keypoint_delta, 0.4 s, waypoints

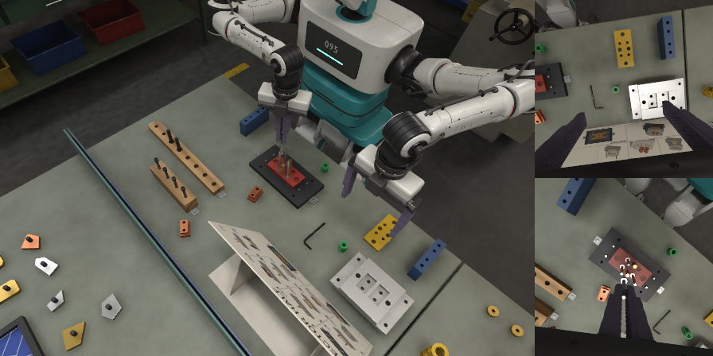R 47 780 693, 0 100 -1, 95 0 -30, 7. L 239 722 419, 0 100 0, 67 0 -74, 128. Base. Camera 983, 1 82 58, 100 -1 0

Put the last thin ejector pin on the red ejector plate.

R543539500507501498494501502 L500500500 B500500500
